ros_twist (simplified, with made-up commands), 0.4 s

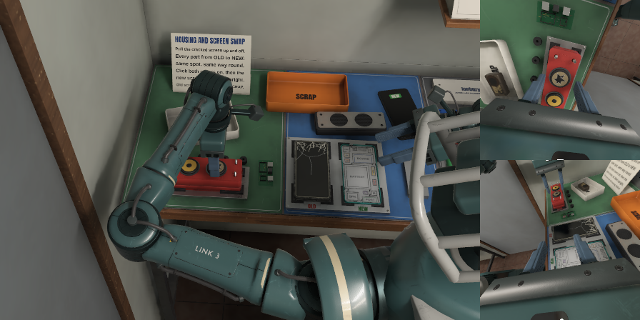R 364 4 148, 20 84 -51, 97 -23 -1, 52. L 448 339 83, 1 0 -100, -97 24 0, 56. Base. Camera -308 417 1010, 62 -11 -77, -17 -98 0

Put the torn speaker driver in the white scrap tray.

right_twist: {linear: {x: 0.000, y: 0.000, z: 0.000}, angular: {x: 0.00, y: 0.00, z: 0.00}}
right_gripper: {position: 0.052}
left_twist: {linear: {x: 0.001, y: -0.001, z: -0.030}, angular: {x: 0.00, y: 0.00, z: 0.00}}
left_gripper: {position: 0.056}
cmd_vel: {linear: {x: 0.000, y: 0.000}, angular: {z: 0.000}}
